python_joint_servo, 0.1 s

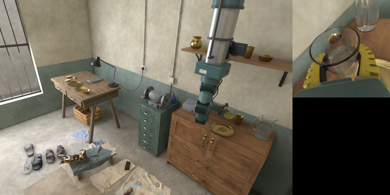R joints -14 -37 55 65 -64 -55 -93, 436 -97 936, 68 -59 -43, -69 -71 -11, 70. Torso joints 357. Base. Camera -1119 -426 1781, 65 60 -46, 69 -72 4
arm.servo_j([-0.239, -0.641, 0.953, 1.142, -1.115, -0.967, -1.619])
arm.gripper.move(0.070)
torso.move(0.357)
base.move(0.000, 0.000, 0.000)

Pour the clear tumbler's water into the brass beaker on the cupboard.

arm.servo_j([-0.189, -0.528, 0.971, 1.077, -0.992, -0.882, -1.659])
arm.gripper.move(0.060)
